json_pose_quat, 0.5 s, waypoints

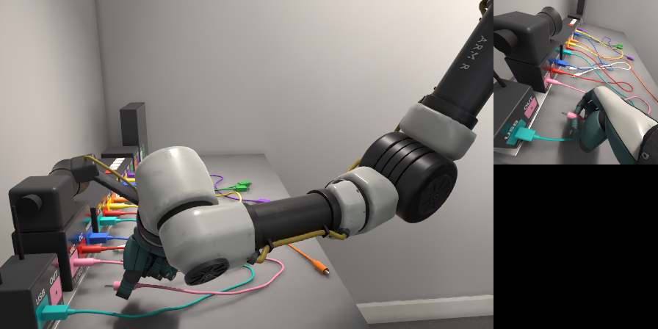R 442 -488 819, 38 -19 -91, -61 -78 -9, 0, tips 17 36 107, 19 56 109, 7 45 62, -10 43 56, -22 41 51. Base. Camera 595 0 1132, -57 -78 -26, -81 59 0
{"arm": {"position": [0.442, -0.488, 0.819], "rotation": [0.026, 0.920, -0.327, 0.214], "gripper": 0.000, "thumb": [0.017, 0.036, 0.107], "index": [0.019, 0.056, 0.109], "middle": [0.007, 0.045, 0.062], "ring": [-0.010, 0.043, 0.056], "little": [-0.022, 0.041, 0.051]}, "base": [0.000, 0.000, 0.000]}

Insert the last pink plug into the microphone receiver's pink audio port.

{"arm": {"position": [0.487, -0.509, 0.818], "rotation": [-0.019, 0.933, -0.297, 0.202], "thumb": [0.022, 0.063, 0.086], "index": [0.026, 0.030, 0.087], "ring": [-0.011, 0.043, 0.055], "little": [-0.022, 0.042, 0.051]}}
